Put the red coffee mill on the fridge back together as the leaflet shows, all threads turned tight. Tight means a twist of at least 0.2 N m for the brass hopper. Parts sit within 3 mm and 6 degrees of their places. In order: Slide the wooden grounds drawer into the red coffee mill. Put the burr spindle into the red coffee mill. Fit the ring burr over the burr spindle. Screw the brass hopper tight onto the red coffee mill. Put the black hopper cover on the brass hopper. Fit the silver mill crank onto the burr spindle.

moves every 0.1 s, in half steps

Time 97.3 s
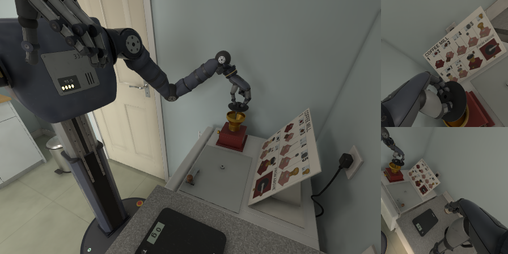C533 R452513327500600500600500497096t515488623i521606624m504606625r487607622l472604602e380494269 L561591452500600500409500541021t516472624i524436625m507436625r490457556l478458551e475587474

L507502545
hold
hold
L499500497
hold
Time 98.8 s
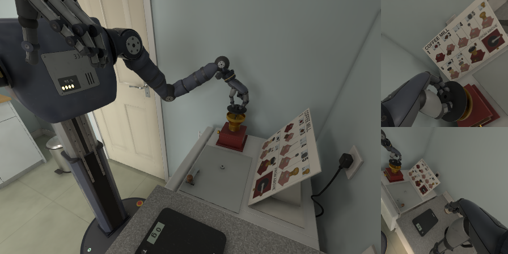C533 R452513327500600500600500497096t515488623i521606624m504606625r487607622l472604602e380494269 L561598458501600502409500541021t516472624i524436625m507436625r490457556l478458551e471588475

hold
hold
hold
L500512500
L500526500
L499528502
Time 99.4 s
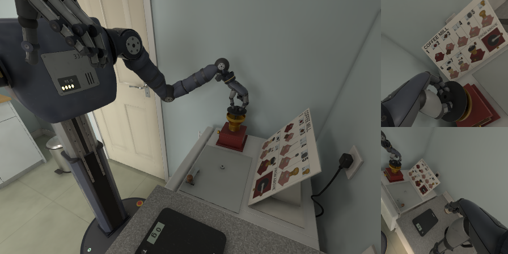C533 R452513327500600500600500497096t515488623i521606624m504606625r487607622l472604602e380494269 L562600457501600502409501541021t516472624i524436625m507436625r490457556l478458551e470589475

L499530502
L501534503
L501538503
L501542503
L501540503
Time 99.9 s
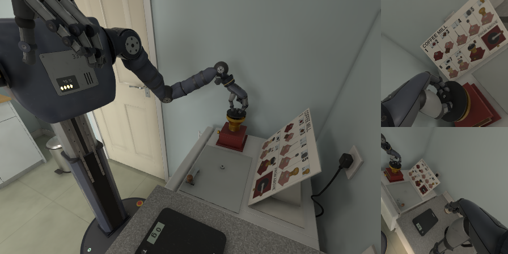C533 R451513327500600500600500497096t515488623i521606624m504606625r487607622l472604602e380494269 L561604457502600502409501541021t516472624i524436625m507436625r490457556l478458551e469590474

L501532503t504471489i497513496
hold
hold
hold
L499526502
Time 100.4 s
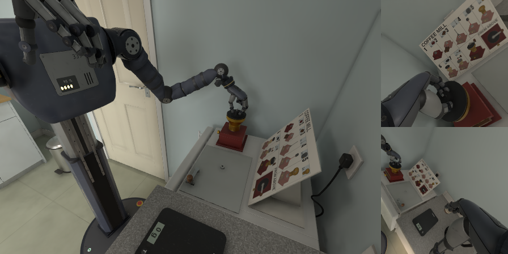C533 R451513327500600500600500497096t515488623i521606624m504606625r487607622l472604602e380494269 L562606458502600502409501541021t517472624i524435625m507436625r490457556l478458551e468590474

L499530502
hold
L499526502t501472490
hold
hold
L499512502t500485496i499507498m499507498
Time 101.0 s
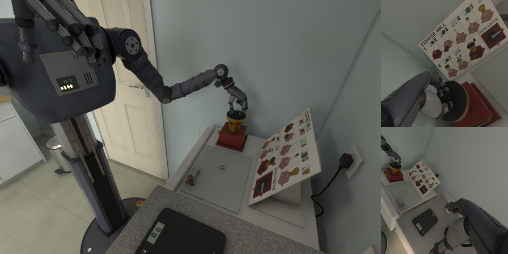C533 R451513327500600500600500497096t515488623i521606624m504606625r487607622l472604602e380494269 L562607458502600502409501541021t517472624i524435625m507436625r490457556l478458551e468591474

L501502503501498503500t501500500i500501500m500501500
L501500503t500502500i500499500m500499500
L499496502t500502500i500497500m501497500
L497482501t500502500i500496500m500496500
L498462499500502500500t499507500i500492500m500491500r500501502l500501501
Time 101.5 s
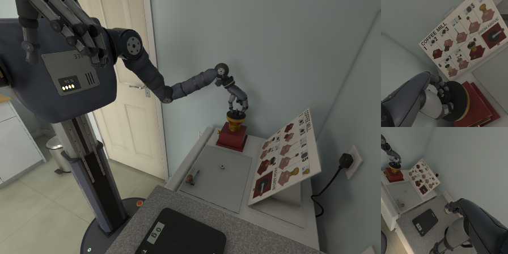C533 R452513327500600500600500497096t515488623i521606624m504606625r487607622l472604602e380494269 L561605458501600502409500540028t517475625i524432625m507433625r490457556l478458551e469590474

L500450500t499511500i500488500m500487500r500503503l501503503
L502448501t498509500i500491500m500490500r500502506l500502504
L502454501r500501504l501502504
L500464500l501500505
L500480500r500500502l501500504
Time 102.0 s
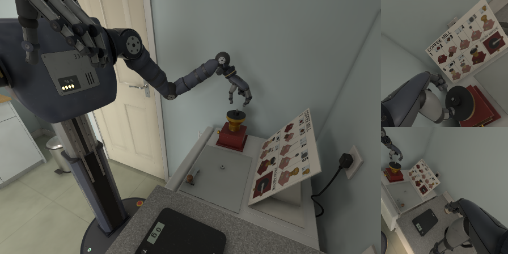C533 R452513327500600500600500497096t515488623i521606624m504606625r487607622l472604602e380494269 L562594458501600502409500541050t516486625i524421625m507421625r490460561l478461555e474586477

Lr500500502
Lr500500502l500500502
Lr500500502
Lr500500502
Lt500503500i499496501m499504498
Lt500510501i497487502m498521488
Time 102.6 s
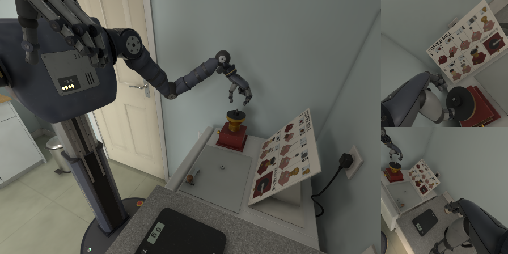C533 R452513327500600500600500497096t515488623i521606624m504606625r487607622l472604602e380494269 L562592458501600502409500541052t515488625i523418626m506424624r490460565l479461560e474586477

Lt500519500i495480500m499533469
Lt500522498i494480497m501528461
Li494488497m501514468r500500501
Lt500508498i496494498m501501483
Lm500501491
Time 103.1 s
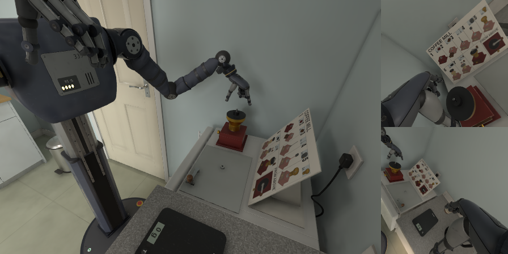C533 R452513327500600500600500497096t515488623i521606624m504606625r487607622l472604602e380494269 L562592458501600502409500541071t515511623i516394624m506456579r490460566l479461560e474586477

Lm500500495
hold
hold
L484508480500504500500t500496501i500502500e489514488
L466516460500508500500t500485502i500510502
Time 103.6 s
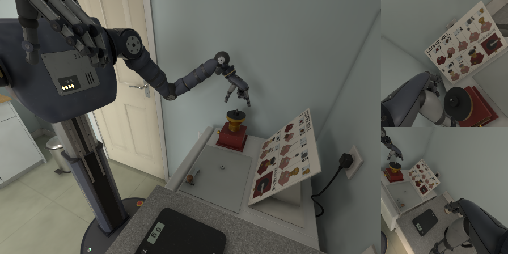C533 R452513327500600500600500497096t515488623i521606624m504606625r487607622l472604602e380494269 L560593456501600502409500542071t515511623i515395624m506456575r490460566l479461560e473587476

L452522441500512500500t500483501i500512501
L443526429500514500500t500487500i500515501
L439528424499514502500t500489500i500513500
L439530424497514501500i500513500
L441530425498514499500t500491500i500506500
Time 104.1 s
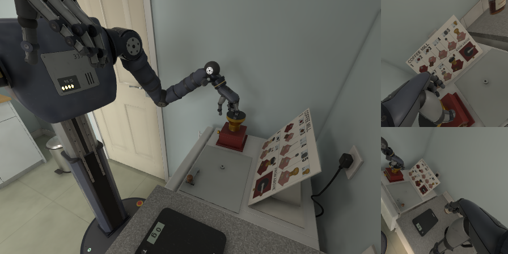C533 R452513327500600500600500497096t515488623i521606624m504606625r487607622l472604602e380494269 L544601435501600501416500554037t515489625i515418625m506456575r490460566l479461560e463594471

L439530424500516500500t500495500i500505500
L439530424499516502500i500504500e464522475
L439528424499514502500t500501500i500501500e463520472
L439528424499514502500t500493499i500508499m500500499r500500499l500500499e463516476
L441530425499516502500t500498500i500501500m501500500r500500499l501500500e465514477
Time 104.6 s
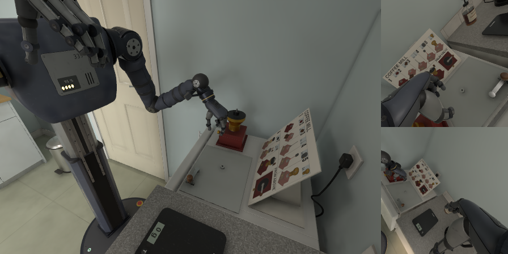C533 R452513327500600500600500497096t515488623i521606624m504606625r487607622l472604602e380494269 L528609413501600501425500566027t515482624i515425625m506456574r490460566l479461559e452600464

L443532426500516500500t501492499i501509499m500500499l500500499
L443532429500514500500t500502500i500497500m500500501r500500501l500500501
L444534431499512502500
L446536435497512501500
L451538438498512499500
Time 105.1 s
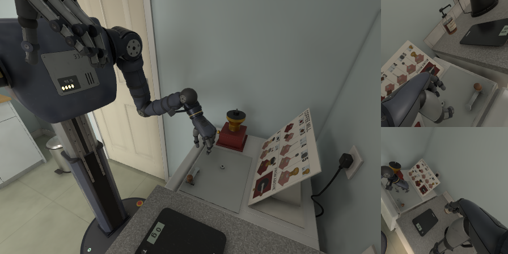C533 R452513327500600500600500497096t515488623i521606624m504606625r487607622l472604602e380494269 L513619394501600500434500575029t515483624i515423625m506456575r490460566l479461560e443603458

L455542443500512500500e488500504
L456542446499512502500e493498507
L459542448499510502500e495498504
L465536454498508499500e503498507
L472530466498506499500e502500504
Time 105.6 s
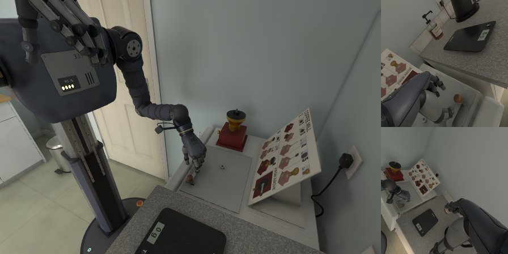C533 R452513327500600500600500497096t515488623i521606624m504606625r487607622l472604602e380494269 L502630380501600500441500581029t515483624i515423625m506456575r490460566l479461560e441603459

L485516483500504500500
L496504495
hold
hold
L499526502499500502500
L499552502
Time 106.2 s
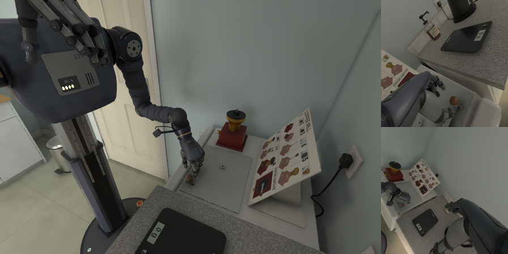C533 R452513327500600500600500497096t515488623i521606624m504606625r487607622l472604602e380494269 L501633378500600500442500582029t515483624i515423625m506456575r490460566l479461560e440603459

L499554502
L499540502
L500522500
hold
hold
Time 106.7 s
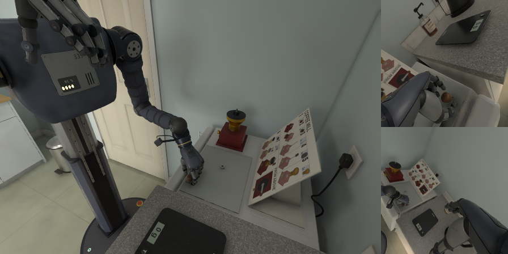C533 R452513327500600500600500497096t515488623i521606624m504606625r487607622l472604602e380494269 L501642378500600500442500582029t515483624i515423625m506456575r490460566l479461560e438603460

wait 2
Lt500496500i500503500
Lt500495500i500504500
Lt500495500
Lt500496500i500504500
Lt500497500
Lt500497500i500503500
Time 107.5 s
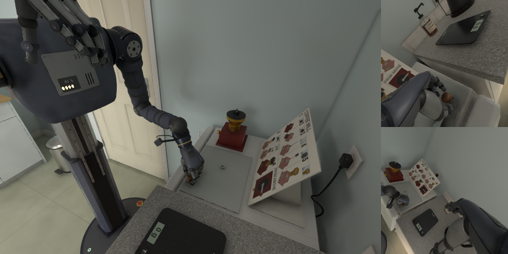C533 R452513327500600500600500497096t515488623i521606624m504606625r487607622l472604602e380494269 L501642379500600500442500582020t515477624i515428625m506456575r490460566l479461560e438603460

Lt500497500i500503500
Lt500497500i500503500
Lt500497500i500503500
Lt500497500i500503500
Lt499497500i499503500
Lt499496500i499503500
Lt500496500i500504500
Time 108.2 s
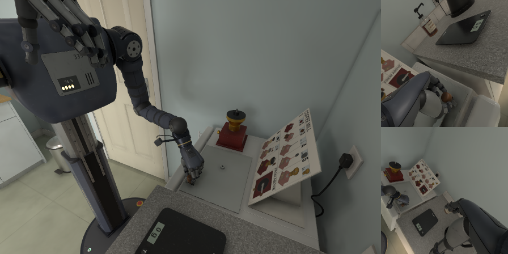C533 R452513327500600500600500497096t515488623i521606624m504606625r487607622l472604602e380494269 L501642379500600500442500582012t515471624i515433625m506456575r490460566l479461560e438603460

Lt500501500i501500500
Lt501494498i501507498m500500498r500500498l500500499
Lt501486496i502514496m500500497r500500497l501500497
Lt502480494i503518494m500500497r500500497
L500490500m500500497r500500497l501500497
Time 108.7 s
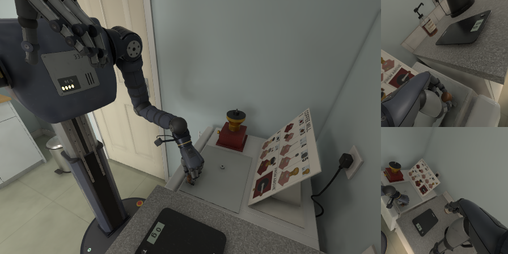C533 R452513327500600500600500497096t515488623i521606624m504606625r487607622l472604602e380494269 L501642379500600500442500582009t515469624i516435625m506456572r490460563l479461557e438603460

L501478503i502518494m500500497r500500497
L501462503m500500497r500500497l500500498
L504446505m500500497r500500497l500500498
L519436519m500500497l500499498
L536432537m500500497r500499497l500499498
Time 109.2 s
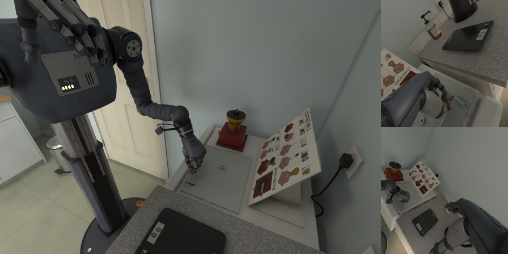C533 R451513327500600500600500497096t515488623i521606624m504606625r487607622l472604602e380494269 L504629382500600500442500582009t515470624i515435625m507456567r490460559l479460554e442602461

L548436554e542488527
L555440563m500500497l500499498e545484531
L558444565r500499498e547478534
L558444565e547476534
L558444565m500499499r499499499l500499499
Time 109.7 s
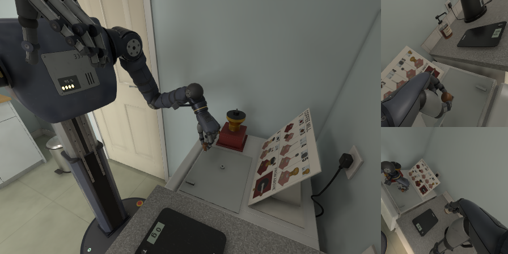C533 R452513327500600500600500497096t515488623i521606624m504606625r487607622l472604602e380494269 L519612399500600500442500582009t515470624i515435625m507456564r490458556l478459552e454597470

L559444564
L559444564
L558444565
L558444565
L558446565e541470517
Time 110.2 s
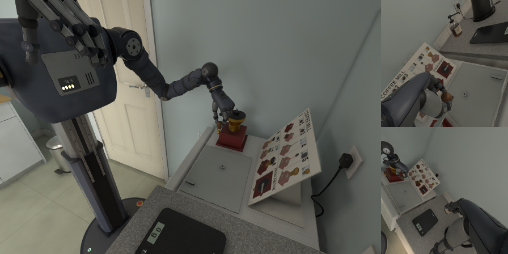C533 R452513327500600500600500497096t515488623i521606624m504606625r487607622l472604602e380494269 L535597417500600500442500582010t515470624i515435625m507455563r490458556l478458551e467588478

L558448565
L556452564
L556466561
L554480560
L547492553
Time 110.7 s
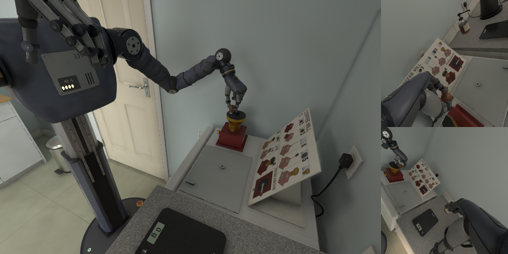C533 R452513327500600500600500497096t515488623i521606624m504606625r487607622l472604602e380494269 L550587435500600500442500582010t515470624i515435625m507455563r490458556l478458551e476580483

L537502542
L521504523
hold
L498498499
hold
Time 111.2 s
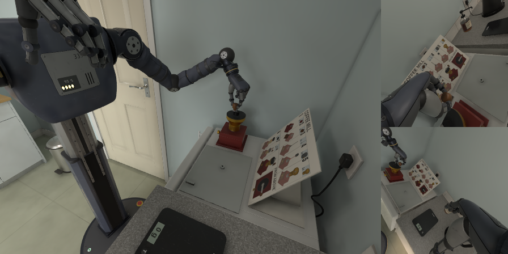C533 R452513327500600500600500497096t515488623i521606624m504606625r487607622l472604602e380494269 L553588439500600500442500582010t515470624i515435625m507455563r490458556l478458551e478578484

L500500500500498500500
hold
L498506499501500498500
L497516498507502497500
L498518496507502497500
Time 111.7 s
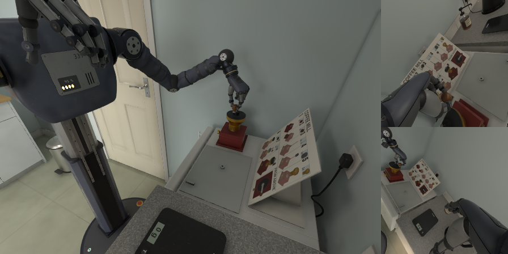C533 R452513327500600500600500497096t515488623i521606624m504606625r487607622l472604602e380494269 L553590439501600503443498582010t515470624i515435625m507455563r490458556l478458551e477578484

L498514499504500498500
L498512499
L498510499
L500508500
hold
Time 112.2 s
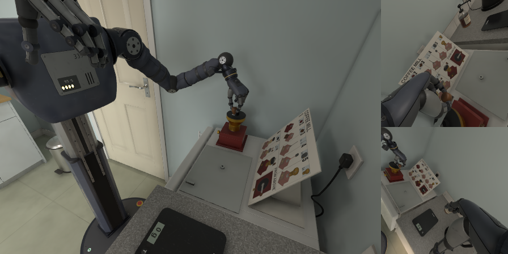C533 R452513327500600500600500497096t515488623i521606624m504606625r487607622l472604602e380494269 L553593439502600504442498582010t515470624i515435625m507455563r490458556l478458551e476579484

hold
hold
L504500498496494502500
L508502498493490503500
L502502501494498501500
L492502505497510501500
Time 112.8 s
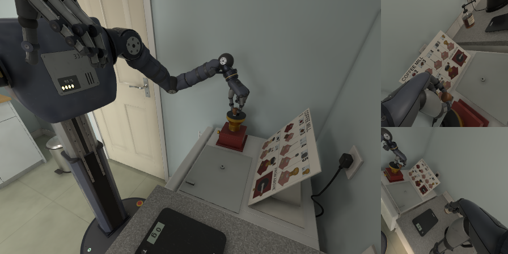C533 R452513327500600500600500497096t515488623i521606624m504606625r487607622l472604602e380494269 L554593439500600500440500580009t515470624i515435625m507455563r490458556l478458551e476580483

L487502506500516500500
L490500505500516500500
L499500502500504500500
L508502495500488500500
L510504492500484500500
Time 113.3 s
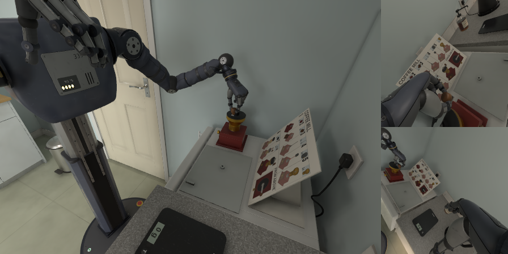C533 R452513327500600500600500497096t515488623i521606624m504606625r487607622l472604602e380494269 L553594439500600500444500583010t515470624i515435625m507455563r490458556l478458551e475580484

L508502495500486500500
L502500501500496500500
L493502503500508500500
hold
L499500502
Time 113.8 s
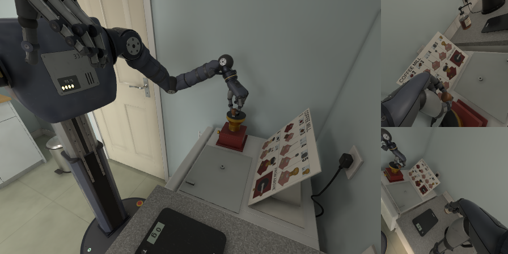C533 R452513327500600500600500497096t515488623i521606624m504606625r487607622l472604602e380494269 L553595439500600500442500582009t515470624i515435625m507455563r490458556l478458551e475580483

hold
hold
Lt501486495i502513496r500499500
Lt501495499i501504499
Lt500501500i500499500r500501500
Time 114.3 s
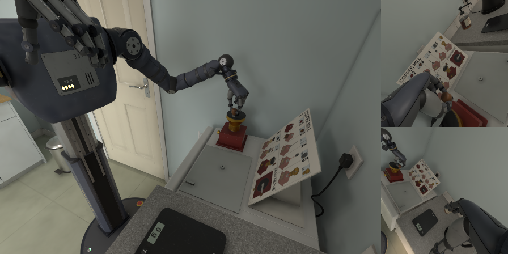C533 R452513327500600500600500497096t515488623i521606624m504606625r487607622l472604602e380494269 L553595439500600500442500582011t515470624i515434625m507455563r490457556l478458551e475580484

L500494500t500502500i500498500r500501500
L500478500t500503500i500497500
L496460500t500504500i500496500
L478446500t500511500i500491500m500501505r500500503l501502502
L458440499t500510500m500502507r500501503l500501503e498496506
